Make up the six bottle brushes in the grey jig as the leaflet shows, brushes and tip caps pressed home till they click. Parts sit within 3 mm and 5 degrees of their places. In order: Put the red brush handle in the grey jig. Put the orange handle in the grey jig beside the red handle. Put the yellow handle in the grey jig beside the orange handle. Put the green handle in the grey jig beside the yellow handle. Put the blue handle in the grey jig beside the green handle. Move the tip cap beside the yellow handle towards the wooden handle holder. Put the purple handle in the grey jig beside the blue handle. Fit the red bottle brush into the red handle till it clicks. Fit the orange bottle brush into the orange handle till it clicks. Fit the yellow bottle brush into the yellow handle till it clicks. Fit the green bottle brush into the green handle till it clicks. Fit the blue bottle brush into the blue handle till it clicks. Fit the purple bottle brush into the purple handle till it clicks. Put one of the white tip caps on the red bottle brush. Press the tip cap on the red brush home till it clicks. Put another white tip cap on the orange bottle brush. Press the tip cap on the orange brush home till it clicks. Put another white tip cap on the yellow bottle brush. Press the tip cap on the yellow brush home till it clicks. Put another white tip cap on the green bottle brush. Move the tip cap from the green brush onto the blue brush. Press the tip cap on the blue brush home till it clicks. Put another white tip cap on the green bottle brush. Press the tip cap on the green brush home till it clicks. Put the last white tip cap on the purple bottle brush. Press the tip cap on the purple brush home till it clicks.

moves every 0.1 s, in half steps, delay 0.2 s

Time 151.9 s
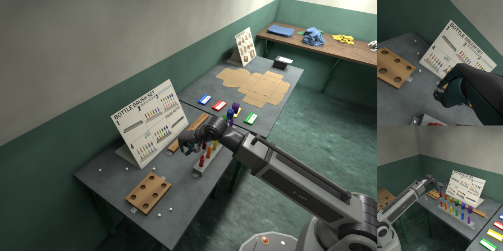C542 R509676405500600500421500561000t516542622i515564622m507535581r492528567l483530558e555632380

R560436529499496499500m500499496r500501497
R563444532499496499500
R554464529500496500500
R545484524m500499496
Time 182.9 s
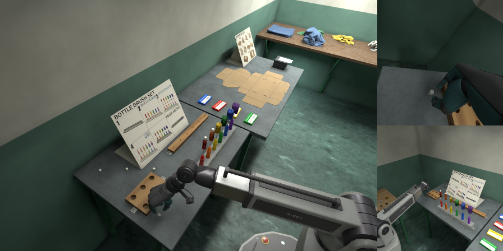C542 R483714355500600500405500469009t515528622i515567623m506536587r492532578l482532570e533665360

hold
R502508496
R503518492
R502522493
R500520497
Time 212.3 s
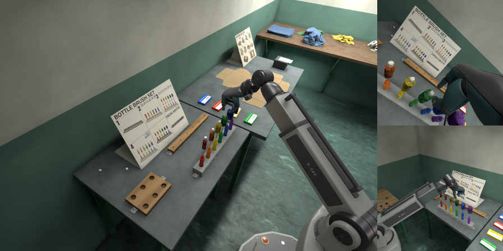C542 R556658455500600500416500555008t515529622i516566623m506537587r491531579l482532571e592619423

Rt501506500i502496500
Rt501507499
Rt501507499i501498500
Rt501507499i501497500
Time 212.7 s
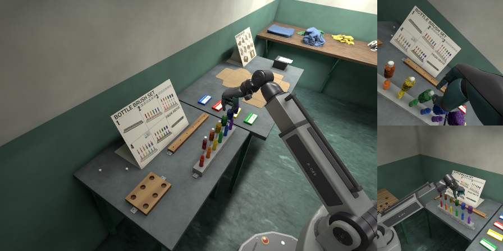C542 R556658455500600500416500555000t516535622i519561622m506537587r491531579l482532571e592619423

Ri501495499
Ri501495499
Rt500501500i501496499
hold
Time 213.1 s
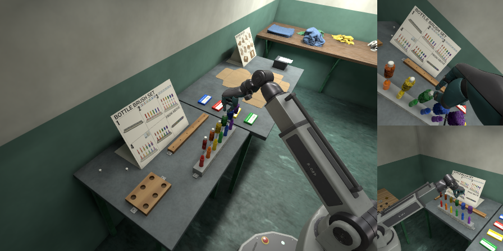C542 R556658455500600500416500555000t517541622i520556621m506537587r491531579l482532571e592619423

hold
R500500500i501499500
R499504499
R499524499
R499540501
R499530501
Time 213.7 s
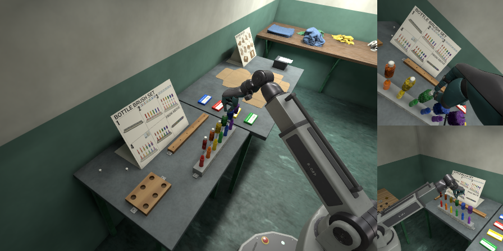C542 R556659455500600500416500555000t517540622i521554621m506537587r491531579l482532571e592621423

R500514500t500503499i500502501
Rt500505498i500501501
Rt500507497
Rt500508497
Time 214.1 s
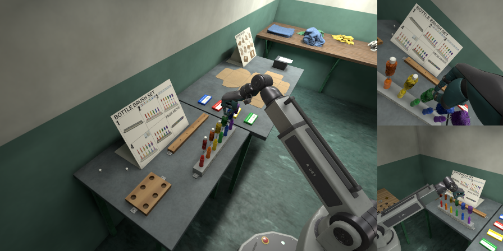C542 R556663454499600500416499555000t516539622i521553620m506537587r491531579l482532571e592623422

R500514503t501509496
R500512503t500507497
R500500503t500502499
R500488503t500499501
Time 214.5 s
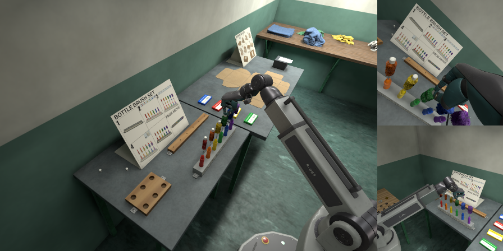C542 R556663454499600500416499555000t516541621i521554621m506537587r491531579l482532571e592623423

R499484501t500498501
R500484500t500496501i499503501
R499488501t499493500i498507502
R497490503t499490500i497510502
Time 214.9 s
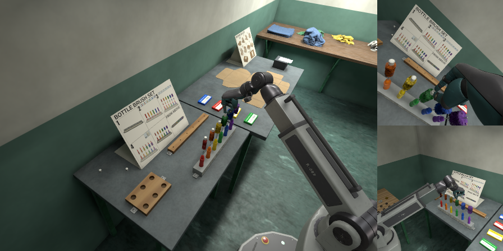C542 R556660455500600500416500555000t516539622i521554621m506537587r491531579l482532571e592620423

Rt499489500i497510502
R499498501t500493500i497507501
Rt500497500i497504500
hold
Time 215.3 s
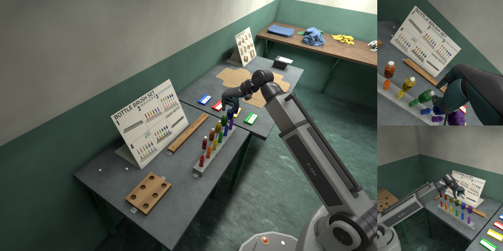C542 R556658455500600500416500555008t515528622i518566623m506537587r491531579l482532571e592619423

hold
R497506497
R496512493
R497520494
R499524499
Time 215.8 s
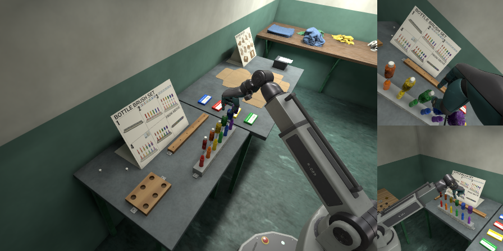C542 R555659454500600500417500555010t515527622i515567623m506537587r491531579l482532571e592620422

R499520501
R499512501
R499506501
hold
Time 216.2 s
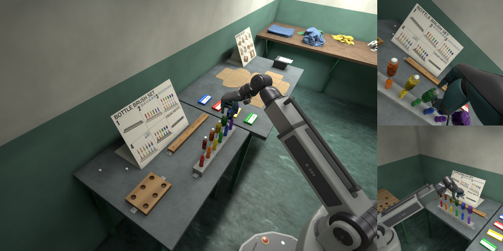C542 R555663454500600500416500555010t515527622i515567623m506537587r491531579l482532571e592623422

hold
Rt500503500i500497500
Rt500506500i500494499
Rt500506500
Rt500505500
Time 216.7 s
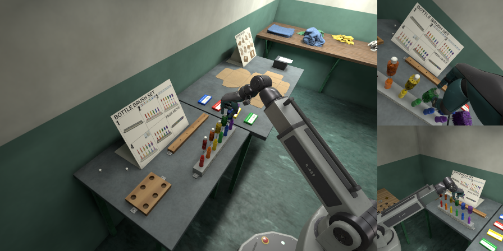C542 R555664454500600500416500555006t515530622i515565623m506537587r491531579l482532571e592624422

Rt500505500i500501500
hold
Rt500504500
Rt500504500
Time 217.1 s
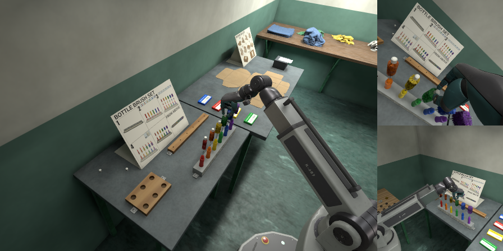C542 R555664454500600500416500555000t515536622i516563622m506537587r491531579l482532571e592624422

Rt500505500i500501501
Ri499506501
Rt500502498i500502500r500500499
Rt501510496i501492499m500498497r500499497l501500498
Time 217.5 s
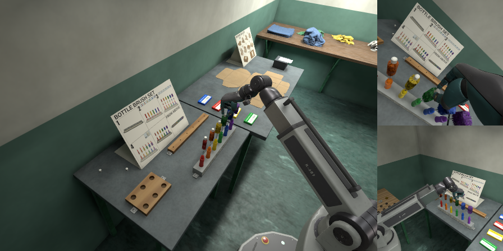C542 R555664454500600500416500555000t515539623i515566623m506537587r491531579l482532571e592624422

Rt501515494i502485497m500498496r500499496l501499496
Rt501515494i502485497m500498496r500499496l502499496
Ri502487497m500498496r500499496l502499496
Rt501515494m500498496r500499496l502500496
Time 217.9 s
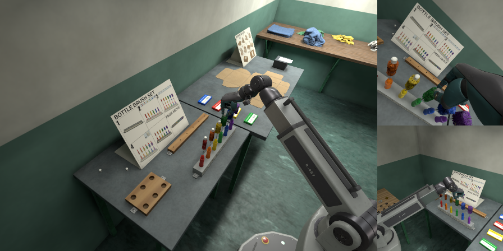C542 R555664454500600500416500555000t516542621i516563622m506536585r492531576l483531567e592623422

Rm500498496r500499496l501499496
Rm500498496r500499496l501499496
Rt501516493m500498496r500499496l500499496
Rt502520491i502484496m501499496r500499496
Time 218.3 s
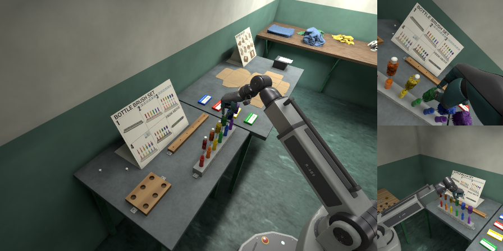C542 R555664454500600500416500555000t516541622i516563622m506535582r492529571l484530562e592623422

Rt504531482i505472489m501499496r500499496l500501499
R499502501t506537476i507465484m501499496r500499496l500501499
R499508501t505534479i506468486m500499496r500500496l501501499
R499514501t503527486i504475491m500499496r500500496l500501498
R499514501t502520491i503482495m500499496r500500496l500500498
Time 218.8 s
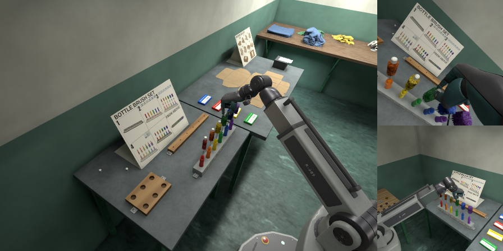C542 R555664454500600500417500555000t516543621i516562622m507535580r492528567l483530559e592624422

R499510501t500513495m500499496
Rt501516493i500483494
Rt502520489i503477490m501499496r500501498
Rt502524486i504473488m501499496
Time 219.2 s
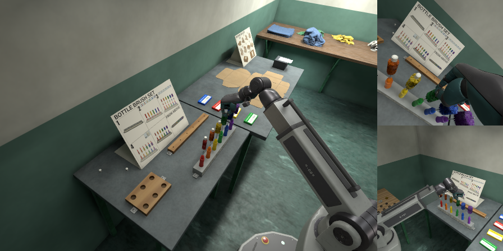C542 R555666454500600500416500555000t517549619i517558622m506536578r492528564l483531556e592625421

Rt503526483i505469485m501499496
Rt505530479i507465481
hold
Rt499494503i500501500m500500510r499502515l499502515
R499500501i500498500
hold
Ri500499500
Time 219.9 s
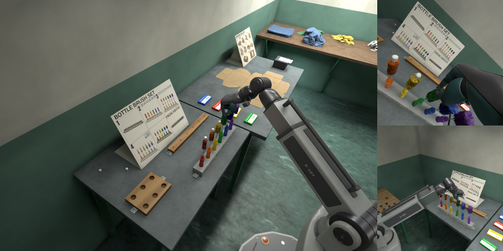C542 R555666454500600500416500555000t517548620i516559622m506536579r492529571l482531563e592625421

Ri500497499m500501505
Ri501495499
Rt497492500i500499500m500501503
Rt496487500i499504501
R499502501t496482499i499508501m500501503
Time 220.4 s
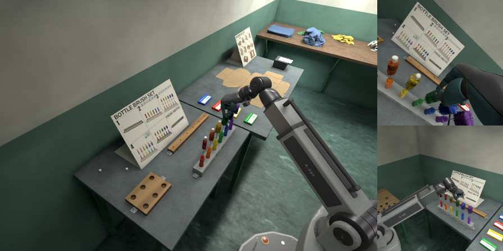C542 R555665453500600500416500555000t518543622i517557621m506535583r491531579l482532571e592625421

Rt497481499i499510501m500501502
Rt498486499m500500502
Rt500498500m500500501
R499494501t501504501
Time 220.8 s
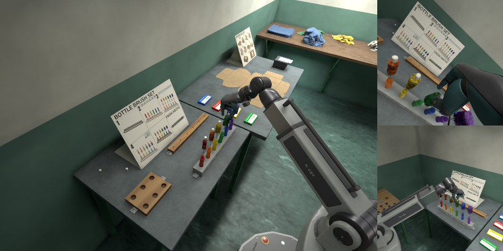C542 R555665454500600500416500555013t514524621i515566623m506536586r491531579l482532571e592625421

R499476501
R500464503
R501472507
R501486510
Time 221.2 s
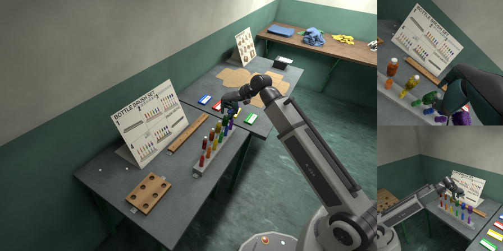C542 R555661454500600500417500555009t514527622i515567623m506536587r491531579l482532571e592621422

hold
hold
hold
hold
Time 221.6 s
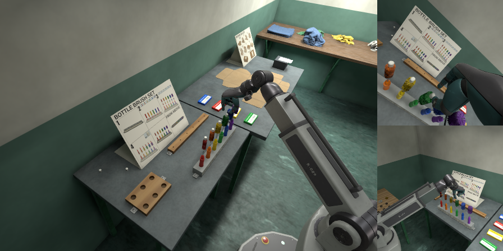C542 R555659455500600500416500555009t514528622i515567623m506536587r491531579l482532571e592619423

hold
hold
hold
hold
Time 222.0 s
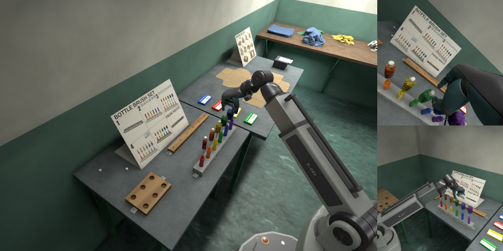C542 R555659455500600500416500555009t514528622i515567623m506536587r491531579l482532571e592619423

hold
hold
hold
hold
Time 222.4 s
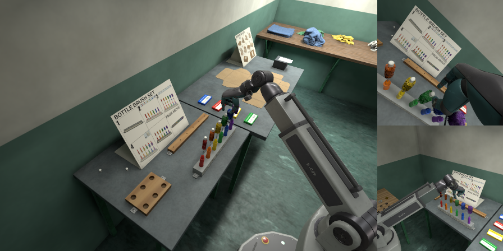C542 R555659455500600500416500555009t514528622i515567623m506536587r491531579l482532571e592619423

hold
hold
hold
hold
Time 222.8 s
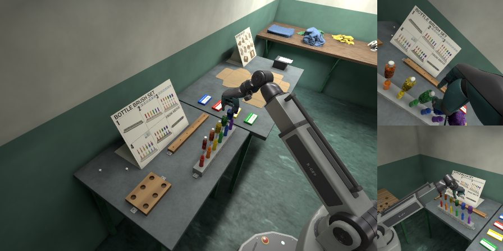C542 R555659455500600500416500555009t514528622i515567623m506536587r491531579l482532571e592619423

hold
hold
Rt501501500i501502500
Rt502514500i504487498
Ri504488498
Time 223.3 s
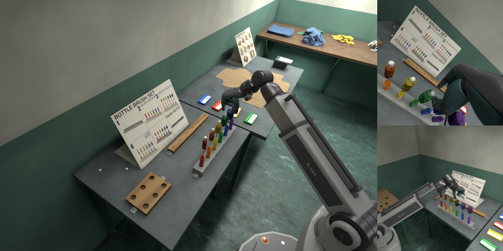C542 R555659455500600500416500555009t515528622i516567623m506536587r491531579l482532571e592619423

Ri504490499
Ri502495499
hold
hold
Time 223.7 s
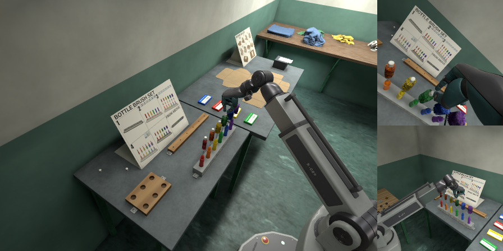C542 R555659455500600500416500555000t516540622i520556621m506536587r491531579l482532571e592619423

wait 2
R500500503
R500504503
R501522501
R500538500
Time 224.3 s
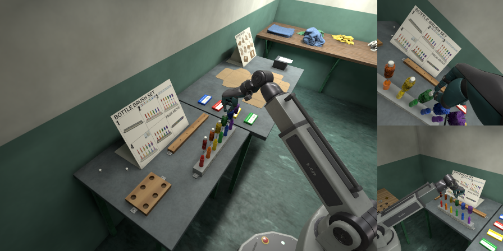C542 R556659455500600500416500555000t517540622i521554621m506536587r491531579l482532571e592620423

R499530501
R499516501t500503499
Rt501506497i501502500
Rt501509496i501505501
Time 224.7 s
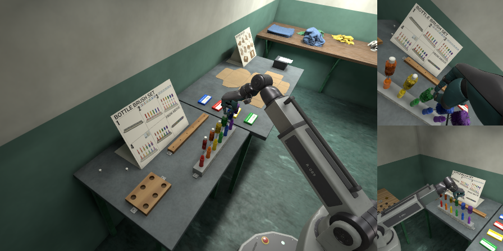C542 R556663455499600500417499555000t516539622i521552620m506536587r491531579l482532571e592623423

Rt501511495i501506501
Rt501512496i501506502
Rt501512496i500499500
hold
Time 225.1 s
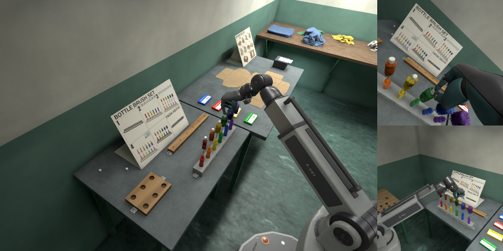C542 R556663455499600500417499555000t516542621i521555621m506536587r491531579l482532571e592623423

R500514503t499499501
R500504503t499500500i500501500
R501492501t500500499
R500488500i500502501
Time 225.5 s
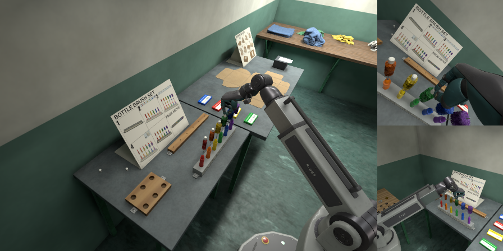C542 R556663455499600500416500555000t516541622i521554620m506537587r491531579l482532571e592623423

R500490500t500500499i500502500
R497494500t499492501i498511502
R496498498t499488501i497513502
R497502497t499489501i495512502
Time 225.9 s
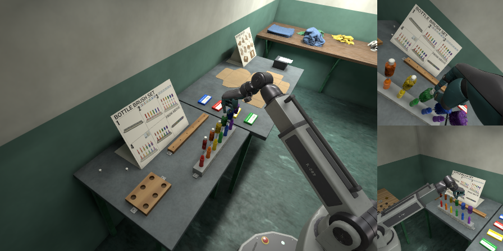C542 R556661455500600500416500555000t516540621i521558621m506536586r491531579l482532571e592621423

R497506497
R496510498i497501500
R497514500
R499514501t500499500i499498500
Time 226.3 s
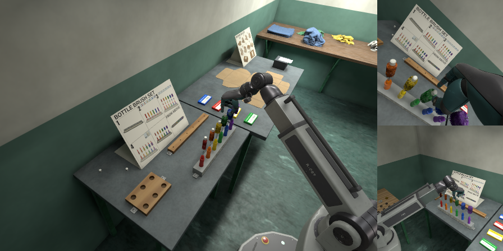C542 R555662454500600500417500555009t515529622i516570623m506536587r491531579l482532571e592622422

R499512501i499498500
hold
hold
hold
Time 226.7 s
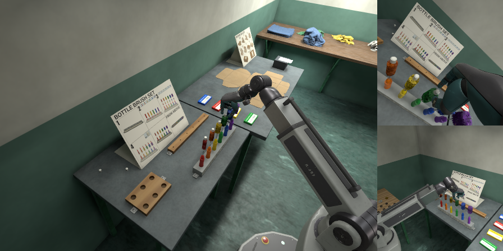C542 R555664454500600500416500555008t515528622i515567623m506536587r491531579l482532571e592624422

Rt500503500i501496499
Rt500504500i501494499
Rt500504500i501496499
Rt500504500i500501500
Rt500504500
Rt500504500i499504501
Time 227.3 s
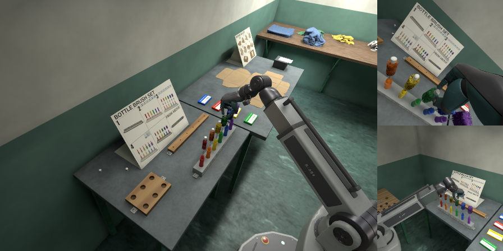C542 R555664454500600500416500555002t515532622i516562622m506536587r491531579l482532571e592624422

Rt500504500i499507501
Rt500504500
Rt500504500
hold
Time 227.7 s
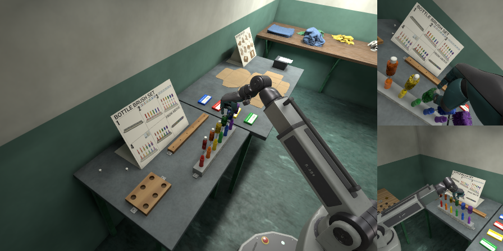C542 R555664454500600500416500555001t515537622i515568623m506536587r491531579l482532571e592624422

Rt500503500
Rt499503500
Rt499503500
Rt499504500
Rt500501499i500495500r500500499
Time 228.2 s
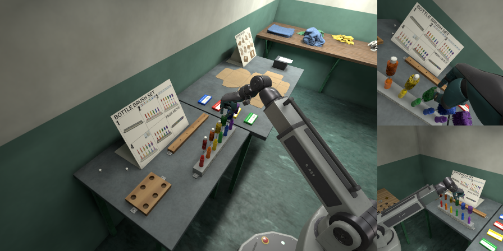C542 R555664454500600500416500555000t515540623i515570623m506537587r491531579l482532571e592624422

Rt500504498i501491499m500499497r500500497l501500498
Rt500503499i501494499m500499500r500500499l501500500
Rt500504500i501495499
Rt500503499m500499500
Rt501509496i501493499m500498496r500499497l501500498
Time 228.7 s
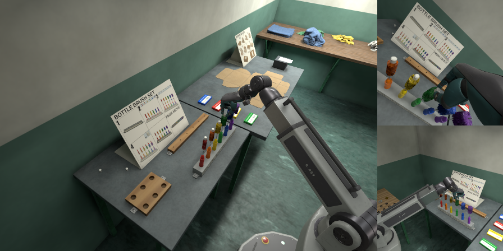C542 R555664454500600500416500555000t515540622i516565622m506537587r491531577l482532570e592624422

Rt501511495i501492499r500499496l501499496
Rm500498496r500499496l502499496
Rm501498496r500499496l502499496
R499498501t501510496i501491498m501498496r500499496l502500496
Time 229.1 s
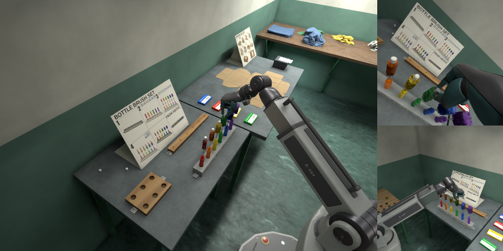C542 R555664454500600500416500555000t516541622i516564622m506536585r492530575l482532567e592624422

R499496501i501492498m500498496r500499496l501499496
R499494501m500498496r500499496l501499496
Rm500498496r500499496l500499496
R500498500
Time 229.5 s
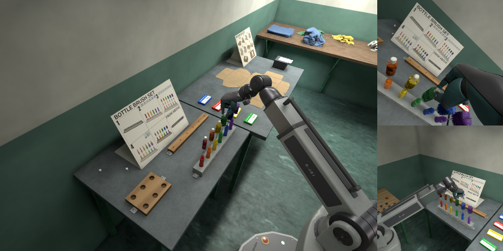C542 R555663454500600500416500555000t516541622i516563622m506535583r492529572l484531562e592623422

Rt500510496m500499496r500499496
hold
Rm500499496r500500496l500501499
Ri501491498m501499496
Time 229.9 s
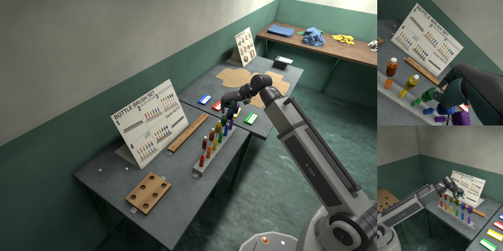C542 R555663454500600500416500555000t516541622i516563622m506535581r492528568l483530559e592623422

R501498501
R501494501m500499496r500501497l501501500
R500492500m500499496
R499488501
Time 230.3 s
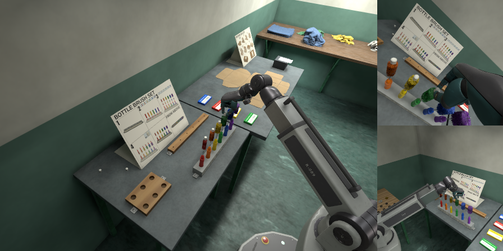C542 R556663454500600500416500555000t516541622i516563622m507534578r492528566l483531557e592622422

R500480503m500499496
R504480504m500499496
R507484507
R507494507m500499496
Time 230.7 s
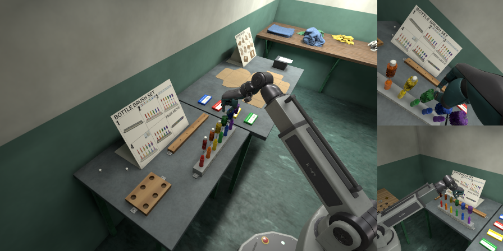C542 R556659454500600500417500555000t516541622i516564622m507533574r492529565l484531556e592619422

R503506506
R500510503
hold
hold
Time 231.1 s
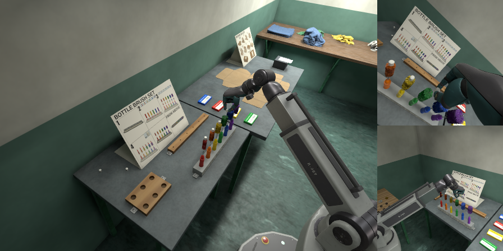C542 R557658455500600500416500555000t516541622i516564622m507533570r492529565l484531556e593619423

hold
R496510493
R495516486
R495514491
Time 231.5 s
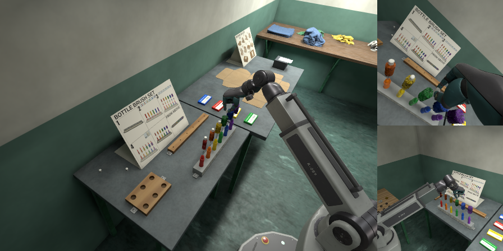C542 R557660454500600500416500555000t516541622i516564622m507533570r492529565l484531556e593620422

R496510501
R497508506
R497506506
R498504504
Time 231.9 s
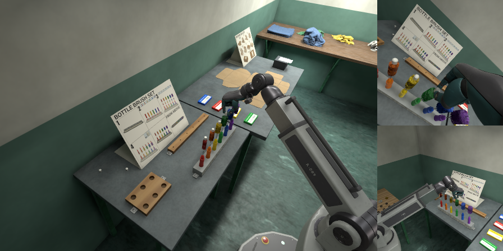C542 R556662453500600500416500555000t516541622i516564622m507533570r492529565l484531556e593622421

hold
hold
R500500500
R500498500
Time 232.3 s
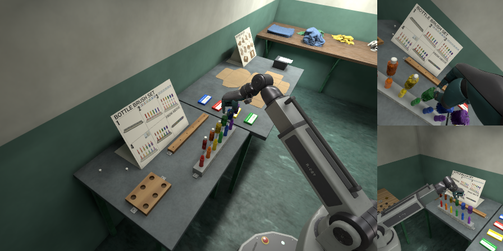C542 R556662454500600500416500555000t516542621i516564622m507533570r492529565l484531556e593622422

hold
hold
R499502501
R499504501
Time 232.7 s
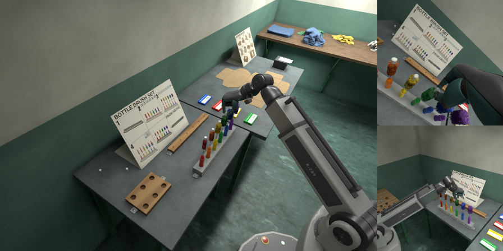C542 R556662454500600500416500555000t516541621i516564622m507533570r492529565l484531556e593622422

hold
hold
R499490501
R500476503
